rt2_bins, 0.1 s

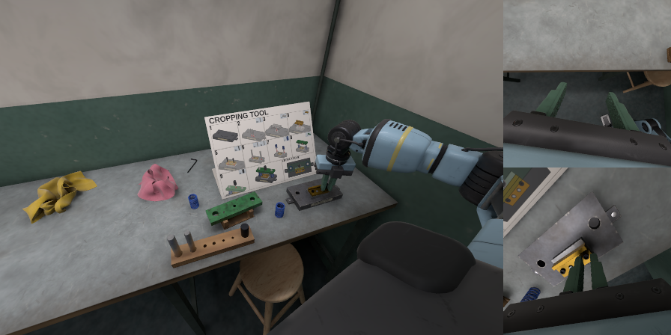R 449 -530 63, -1 0 -100, -60 -80 0, 13. L 461 330 146, 42 -20 -89, -44 -90 0, 68. Base. Head -32 39. Camera 176 -45 547, 66 -41 -63, -53 -85 0

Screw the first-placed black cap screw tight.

0 128 127 128 128 128 167 202 128 128 128 128 128 128 98 128 128 128 128 128
